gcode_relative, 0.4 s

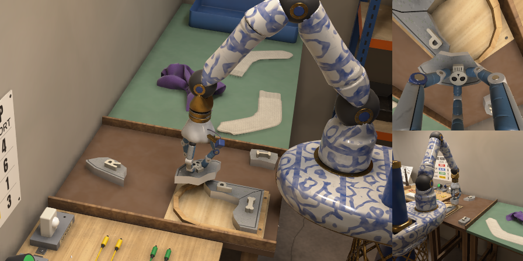R 456 51 103, -1 0 -100, 94 34 -1, 32, tips 0 -24 146, 23 13 146, -19 11 146. Base. Camera 255 1440 1083, 13 -84 -53, -98 -20 9

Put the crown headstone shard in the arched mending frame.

G91 G1 X-2.1 Y45.2 Z-6.5 A0.5 B-0.1 C32.0 S17.4
